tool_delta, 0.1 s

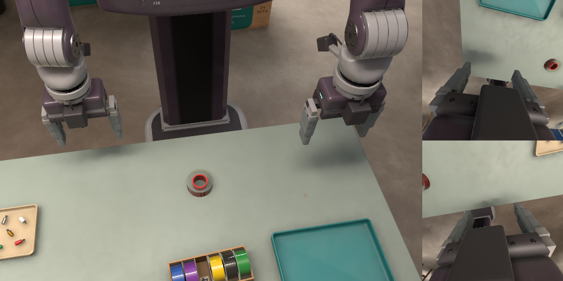R -225 628 449, 0 100 0, -99 0 -16, 94. L 220 588 427, 0 100 0, -99 0 -16, 94. Camera 727, 0 82 57, 100 0 0

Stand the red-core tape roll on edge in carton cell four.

R500500521500500500500 L500500521
